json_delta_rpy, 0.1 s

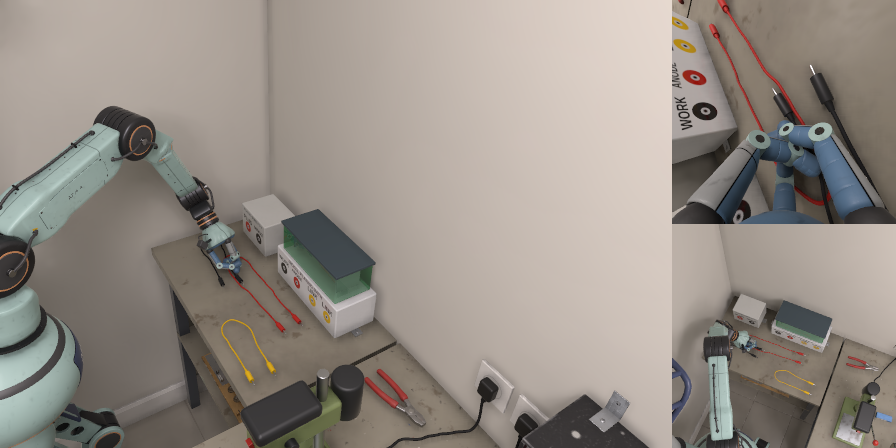R 520 118 14, 21 -65 -73, -22 70 -68, 14, tips 0 29 101, -11 -9 123, 2 0 137. Camera 50 -990 1047, 48 66 -58, 83 -55 6

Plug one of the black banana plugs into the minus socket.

{"arm": {"position": {"x": -0.4, "y": 0.2, "z": 1.8}, "grip": 0.12}}
